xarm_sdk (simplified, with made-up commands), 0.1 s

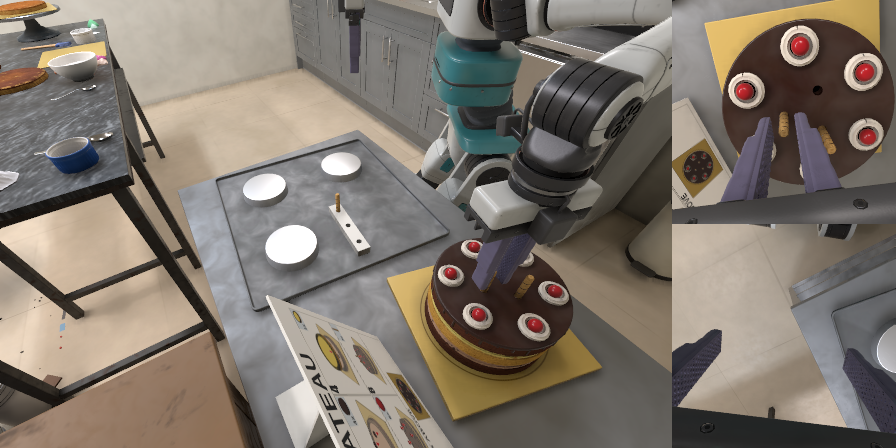R 372 -15 218, 0 0 -100, 0 100 0, 128. L 146 698 154, 0 -1 -100, -94 -34 0, 24. Base. Camera 332 985 545, 9 -70 -71, -100 -8 -5
right.set_servo_cartesian([372.5, -15.3, 217.9, -180.0, 0.0, 180.0])
right.set_gripper_position(850)
left.set_servo_cartesian([145.5, 698.1, 153.7, 179.9, -0.4, -70.2])
left.set_gripper_position(158)
base.move(0.0, 0.0, 0.0)

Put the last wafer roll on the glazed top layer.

left.set_servo_cartesian([147.0, 696.4, 170.7, 179.9, -0.4, -70.2])
base.move(-0.1, -0.1, 0.0)
